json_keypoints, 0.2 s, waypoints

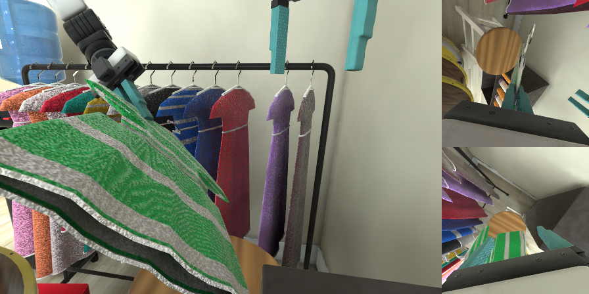R 668 -200 1031, 0 0 -100, 0 -100 0, 110. L 497 47 935, 20 -70 -68, 60 -47 65, 9. Camera 365 -407 999, 56 79 -26, 82 -58 1
{"right": {"points": [668.2, -200.1, 1150.8, 667.9, -135.1, 1030.8, 668.0, -265.1, 1030.8]}, "left": {"points": [473.0, 131.8, 1017.2, 505.4, 40.8, 944.6, 488.2, 54.2, 925.8]}}

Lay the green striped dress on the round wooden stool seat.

{"right": {"points": [668.1, -199.7, 1150.6, 668.0, -134.8, 1030.6, 668.1, -264.8, 1030.6]}, "left": {"points": [456.2, 153.5, 967.2, 492.3, 56.5, 905.5, 479.9, 63.2, 891.2]}}
